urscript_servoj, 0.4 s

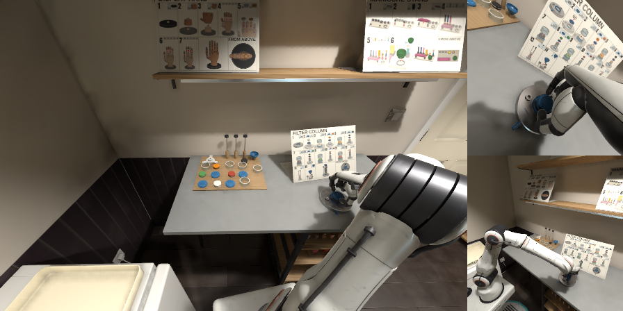R joints 61 20 102 33 53 -100, 454 -455 941, 3 0 -100, 99 -10 3, 29, tips 23 32 157, 24 100 157, 9 64 90, -14 60 80, -31 59 72. Torso joints 469. Base. Camera 28 139 1553, 81 -14 -57, -17 -99 0
servoj([1.0726, 0.3413, 1.7780, 0.5764, 0.9176, -1.7407])
rq_move(200)
set_thumb([0.023, 0.032, 0.157])
set_index([0.024, 0.100, 0.157])
set_middle([0.009, 0.064, 0.090])
set_ring([-0.014, 0.060, 0.080])
set_little([-0.031, 0.059, 0.072])
set_torso([0.469])
set_base([0.000, 0.000, 0.0000])

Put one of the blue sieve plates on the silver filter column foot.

servoj([1.0730, 0.3420, 1.7788, 0.5765, 0.9089, -1.7405])
rq_move(229)
set_thumb([0.024, 0.043, 0.153])
set_index([0.025, 0.089, 0.153])
set_little([-0.030, 0.059, 0.072])
set_base([0.000, 0.000, -0.0002])
